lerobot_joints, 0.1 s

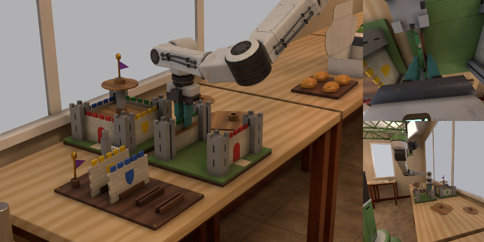R joints -90 63 102 105 -61 -86 -108, 668 195 105, 0 0 -100, -100 1 0, 22. Torso joints 560. Base. Camera -371 1609 771, 56 -75 -35, -81 -59 -2
{"j1.pos": -90.0, "j2.pos": 63.4, "j3.pos": 101.7, "j4.pos": 104.6, "j5.pos": -61.3, "j6.pos": -86.2, "j7.pos": -107.6, "grip.pos": 24, "t1.pos": 559.5, "forward.pos": 0.0, "left.pos": 0.0, "turn_left.pos": 0.0}

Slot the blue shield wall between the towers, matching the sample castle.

{"j1.pos": -90.0, "j2.pos": 64.0, "j3.pos": 100.9, "j4.pos": 105.5, "j5.pos": -62.0, "j6.pos": -87.1, "j7.pos": -107.9, "grip.pos": 24, "t1.pos": 559.6, "forward.pos": 0.0, "left.pos": 0.0, "turn_left.pos": 0.0}
